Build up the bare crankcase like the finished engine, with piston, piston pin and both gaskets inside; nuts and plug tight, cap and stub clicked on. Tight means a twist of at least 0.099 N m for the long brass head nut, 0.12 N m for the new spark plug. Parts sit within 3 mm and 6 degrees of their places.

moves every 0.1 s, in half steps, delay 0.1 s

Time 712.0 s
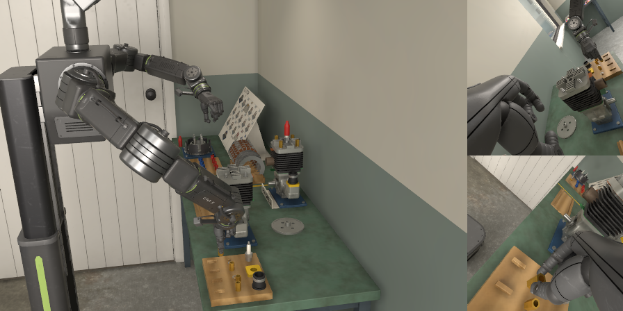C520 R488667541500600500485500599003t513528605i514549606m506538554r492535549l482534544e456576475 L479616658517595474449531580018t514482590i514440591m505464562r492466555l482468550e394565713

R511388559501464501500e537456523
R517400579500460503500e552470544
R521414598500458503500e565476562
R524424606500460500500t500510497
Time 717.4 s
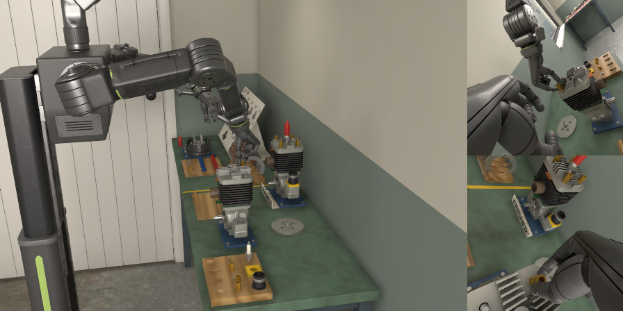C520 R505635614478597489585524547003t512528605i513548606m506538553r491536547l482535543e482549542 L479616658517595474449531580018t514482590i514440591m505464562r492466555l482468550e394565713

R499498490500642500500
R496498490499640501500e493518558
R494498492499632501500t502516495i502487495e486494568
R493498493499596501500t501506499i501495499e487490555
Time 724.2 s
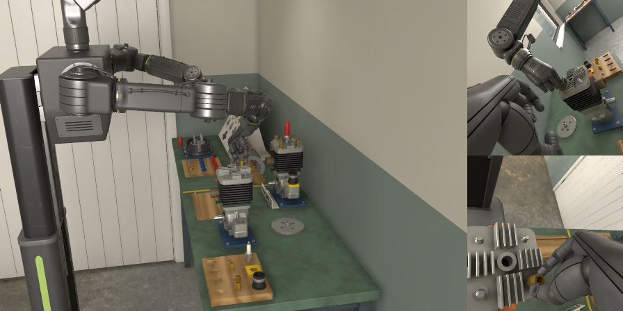C520 R504635614520597487418524552005t513526605i513550606m505537562r492534555l482533550e482569547 L479616658517595474449531580018t514482590i514440591m505464562r492466555l482468550e394565713

Rt500510497i501490496m500500499l500500499
Rt501517494i502485493m500500497r500500498l500500498
R500500497500508500500t502521492i504481490
R500498500501546499500i504481491m500500497r500500498l501500498
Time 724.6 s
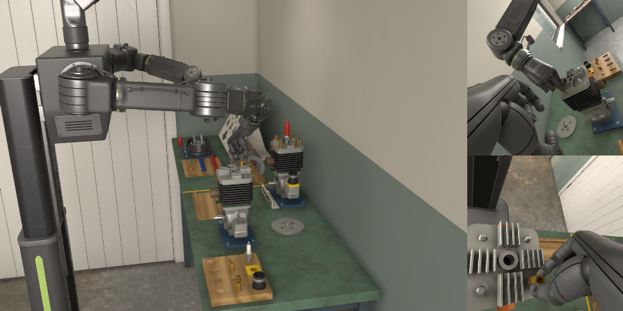C520 R504635614520597487417524551003t513527605i513548606m505537560r492534554l482533549e482569547 L479616658517595474449531580018t514482590i514440591m505464562r492466555l482468550e394565713

R501498501501592499500t502520493i504480492m500500497r500500498l501500498e508488458
R503498500501626499500r500500498
R504498499500638500500m500500497r500500498l500500498e507460450
R504498499500640500500
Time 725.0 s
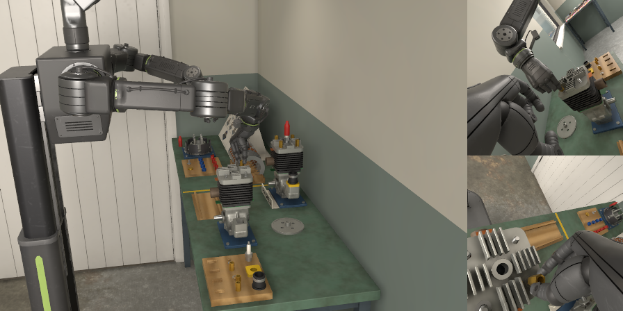C520 R504635614511597478455525586003t512527605i513548606m505537557r492534552l483533547e483565539 L479616658517595474449531580018t514482590i514440591m505464562r492466555l482468550e394565713

R506498497500640500500m500500498r500500498l500500498e501432487
R504498496501640499500i504480491m500500498r500500498e499438496
R503498494501640499500e499466501
R501498493501642499500m500500498r500501498l500501499
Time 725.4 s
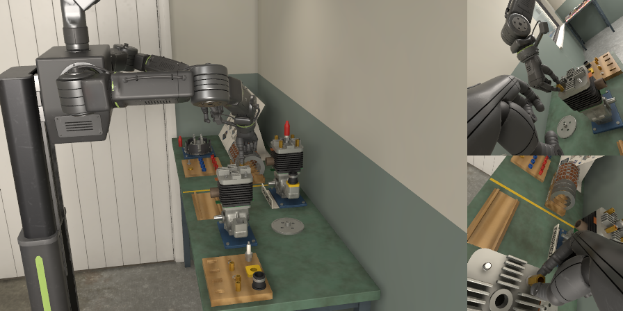C520 R505635614491597477533525591003t512527605i513548606m506537555r492534549l482533545e484555537 L479616658517595474449531580018t514482590i514440591m505464562r492466555l482468550e394565713

R503498492501642499500
R501498490501642499500
R500498492500642500500e496500547
R497498492500642500500t505520493m500501499r499501499l500501499
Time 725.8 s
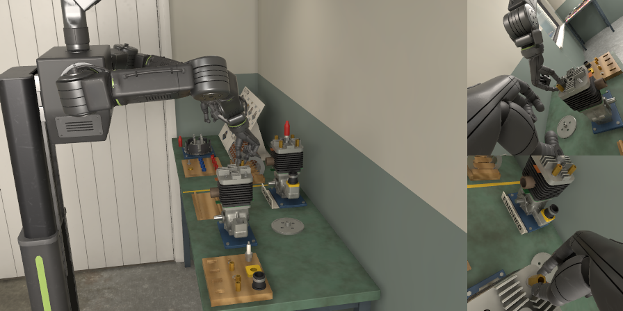C520 R505635614477597492590524536003t511528605i513548606m506537553r492535548l482534544e483554541 L479616658517595474449531580018t514482590i514440591m505464562r492466555l482468550e394565713

R496498490499642499500e490498566
R494498492497642500500e485490575
R493498493497636500500t504515495i503485494e482490575
R493498496497600500500t501505499i501495499e487506552
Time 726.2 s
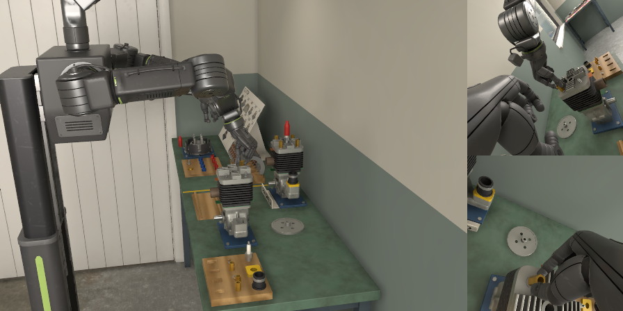C520 R505635613479597512587524456003t512527605i513548606m506538553r491535547l482535543e481553552 L479616658517595474449531580018t514482590i514440591m505464562r492466555l482468550e394565713

R494496497t499500500i500501500
R496488499500502500500t500499500i499501500e497490506
R499480499501464501500t500498500i499501499e499470493
R500480500503422506500t500497499i499501499e504472470
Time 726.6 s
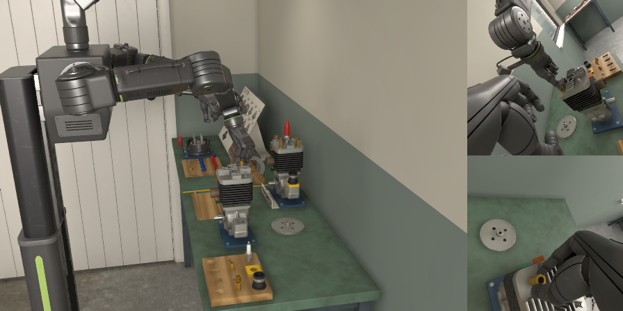C520 R505634613483597517571524433006t511526605i513551607m506538552r491535547l482535543e480551554 L479616658517595474449531580018t514482590i514440591m505464562r492466555l482468550e394565713

R501488501504388510500t500494500i499506499m500500501r500500501l500500501e510486453
R500496503503366511500t501496500i499507499m500498503l500498502e515518434
R500498503501358507500t502499500m500499507r500499505l501498505
R500500503501356501500i500501500m500499504r500499504l500499503
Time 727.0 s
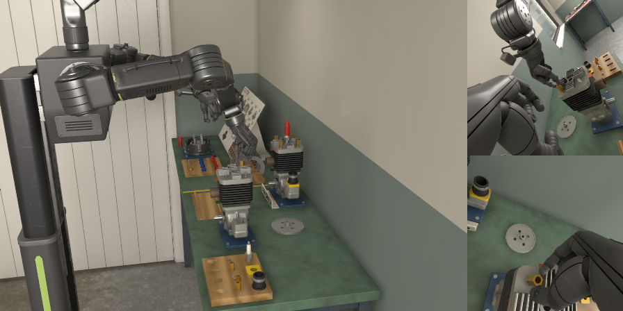C520 R505632614471596503595529490013t511521605i512556605m506537554r491535548l482534544e482551545 L479616658517595474449531580018t514482590i514440591m505464562r492466555l482468550e394565713

R499500504503356500500t501501500m500500503l500500502
R496500504503356500500m500500502r500500502l500500501
R493498504500356500500
R492498503501356499500r500500502l500500501
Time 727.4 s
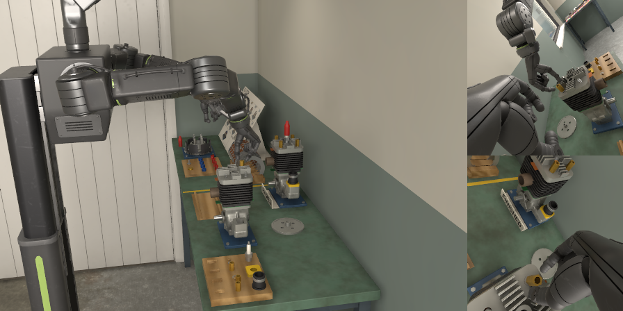C520 R505632614478595480569530566012t513522605i512557605m506536559r491534552l482533547e484556538 L479616658517595474449531580018t514482590i514440591m505464562r492466555l482468550e394565713

R492498500503356500500m500500502l500500501
R492500497508356500500r500500502l501500501e500556500
R492500494513356501500l501500501e499554513
R492506494511354503500m499500502l501500501e496548535
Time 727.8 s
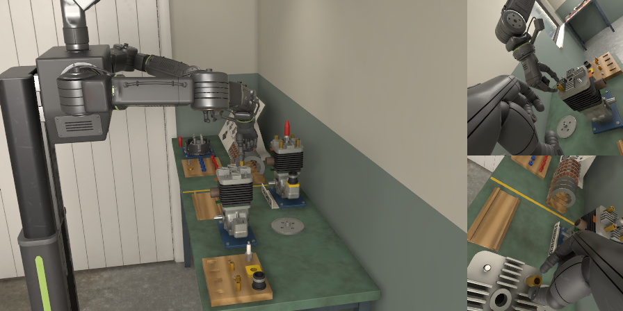C520 R504632614501596472495528596012t513522605i512557605m506536561r491534554l482533549e484565537 L479616658517595474449531580018t514482590i514440591m505464562r492466555l482468550e394565713

R492512494507358501500t500503500i500497500r500499501l500500501e493536555
R493514496503378500500t500505500i500495500e492526562
R494510497500408500500t500505500i501495500e490510555
R496506496500444500500t500505500i501494500e493502535
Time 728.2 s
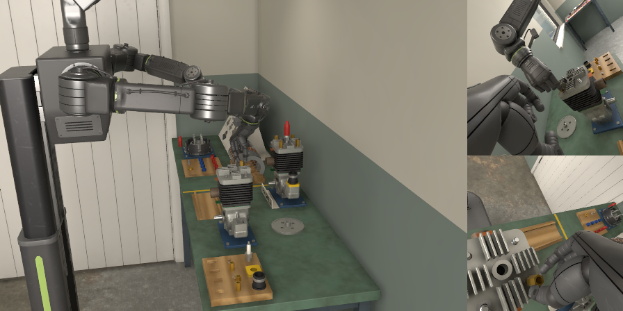C520 R504634614517597484427524564007t513525605i513554606m505536562r492534556l482533550e482570545 L479616658517595474449531580018t514482590i514440591m505464562r492466555l482468550e394565713

Rt500500499i501494500
Rt500500499i500495500
R497498497t500505499i500497499
Rt501513497i501491496m500500498r500501498l500500499
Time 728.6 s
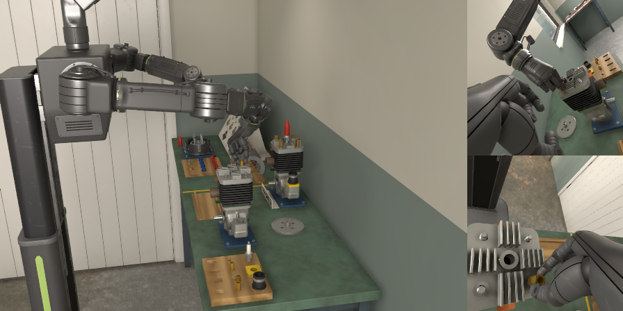C520 R504635614520597487417524551005t513525604i513549606m505536562r492533556l482533550e482569547 L479616658517595474449531580018t514482590i514440591m505464562r492466555l482468550e394565713

R499498499500508500500t502519494i503485493m501500497r500500497l501500498
R500500500500546500500t502520493i503483493
R501498501500592500500m500500497r500500498l501501498e506488455
R503498500501624499500m500500497r500500498l501500498
